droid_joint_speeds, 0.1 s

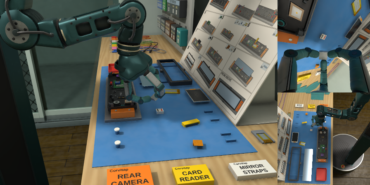R joints -29 -2 106 2 -111 1, 382 171 71, 46 26 -85, 76 38 53, 22, tips 0 -22 137, 18 10 137, -14 8 135. Torso joints 787. Base. Camera 594 -423 370, -37 83 -41, 92 40 -2

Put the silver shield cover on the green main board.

[-0.55, -0.18, 0.20, -0.55, 0.04, -0.75, 0.95, 0.000, 0.000, 0.000, 0.000, 0.000, 0.000, 0.000, 0.000, 0.000, 0.000, 0.000, 0.000, 0.00]
